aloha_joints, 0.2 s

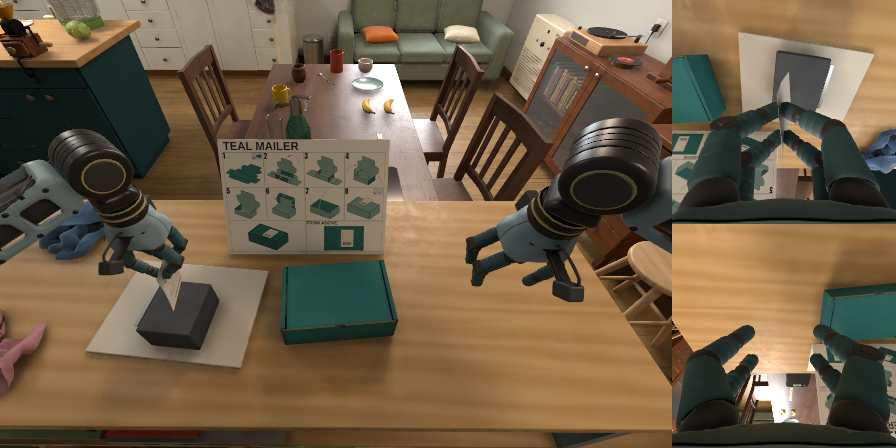R joints 61 69 -50 130 81 -101 -34, 403 -250 283, 17 0 -98, 0 100 0, 60, tips 18 -38 131, 19 39 131, -19 39 131, -19 -39 131. L joints 56 65 -53 112 77 -100 -47, 448 302 227, 4 2 -100, -3 100 2, 0, tips 19 2 127, 19 -8 127, -19 -5 131, -19 4 130. Torso joints 812. Base. Head 0 47. Camera 133 1 671, 68 0 -73, 0 -100 0
[0.982, 1.129, -0.920, 1.951, 1.339, -1.741, -0.827, 0.00, 0.019, 0.002, 0.127, 0.019, -0.008, 0.127, -0.019, -0.005, 0.131, -0.019, 0.004, 0.130, 1.056, 1.197, -0.871, 2.277, 1.417, -1.758, -0.594, 0.54, 0.018, -0.038, 0.131, 0.019, 0.039, 0.131, -0.019, 0.039, 0.131, -0.019, -0.039, 0.131, 0.812, 0.000, 0.000, 0.000, 0.002, 0.819]

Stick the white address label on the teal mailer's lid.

[0.980, 0.994, -0.961, 2.052, 1.171, -1.766, -0.357, 0.00, 0.019, -0.019, 0.113, 0.019, 0.024, 0.103, -0.019, 0.038, 0.089, -0.019, -0.037, 0.091, 1.056, 1.197, -0.871, 2.277, 1.417, -1.757, -0.594, 0.54, 0.018, -0.038, 0.131, 0.019, 0.038, 0.131, -0.019, 0.038, 0.131, -0.019, -0.038, 0.131, 0.812, 0.000, 0.000, 0.000, 0.001, 0.819]
